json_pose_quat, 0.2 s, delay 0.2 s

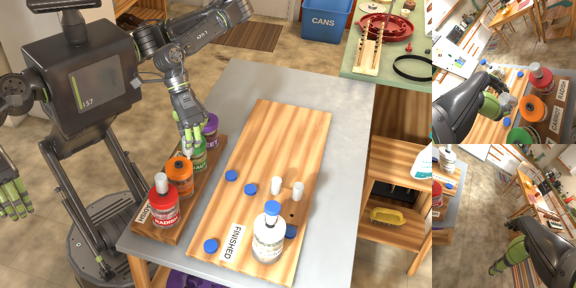R 359 -352 281, 0 0 -100, 100 0 0, 96, tips 15 -12 123, 21 106 124, 4 106 125, -13 107 122, -28 104 102. L 430 72 236, 1 0 -100, -98 18 -1, 25, tips 15 -25 124, 24 -64 125, 6 -65 125, -10 -43 56, -22 -42 51. Base. Camera 1112 -414 991, -56 48 -68, 65 76 0
{"right": {"position": [0.359, -0.352, 0.281], "rotation": [0.002, -0.707, -0.707, 0.000], "gripper": 0.096, "thumb": [0.015, -0.012, 0.123], "index": [0.021, 0.106, 0.124], "middle": [0.004, 0.106, 0.125], "ring": [-0.013, 0.107, 0.122], "little": [-0.028, 0.104, 0.102]}, "left": {"position": [0.430, 0.072, 0.236], "rotation": [0.006, -0.641, 0.767, -0.002], "gripper": 0.025, "thumb": [0.015, -0.025, 0.124], "index": [0.024, -0.064, 0.125], "middle": [0.006, -0.065, 0.125], "ring": [-0.010, -0.043, 0.056], "little": [-0.022, -0.042, 0.051]}, "base": [0.000, 0.000, 0.000]}

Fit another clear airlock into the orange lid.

{"right": {"rotation": [0.001, -0.707, -0.707, 0.000]}, "left": {"position": [0.407, 0.058, 0.233], "rotation": [0.003, -0.641, 0.768, 0.000], "gripper": 0.010, "thumb": [0.016, -0.041, 0.120], "index": [0.023, -0.055, 0.122], "middle": [0.006, -0.058, 0.122], "ring": [-0.010, -0.042, 0.056]}}
